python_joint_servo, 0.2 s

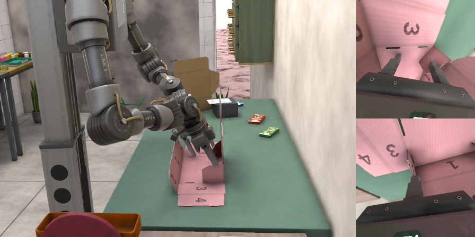R joints 7 25 -51 105 2 -74 59, 425 -166 84, 44 -1 -90, 10 99 3, 0. L joints 19 20 -70 94 -13 -60 -13, 400 46 43, 39 -22 -89, 90 -12 42, 74. Torso joints 923. Base. Camera 319 -1483 654, -1 95 -30, 100 -1 -4
right.servo_j([0.121, 0.437, -0.882, 1.829, 0.033, -1.294, 1.028])
right.gripper.move(0.000)
left.servo_j([0.337, 0.357, -1.229, 1.634, -0.233, -1.052, -0.228])
left.gripper.move(0.074)
torso.move(0.923)
base.move(0.000, 0.000, 0.000)

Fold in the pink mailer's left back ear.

right.servo_j([0.120, 0.428, -0.875, 1.795, 0.025, -1.271, 1.027])
right.gripper.move(0.001)
left.servo_j([0.359, 0.295, -1.188, 1.559, -0.290, -1.029, -0.221])
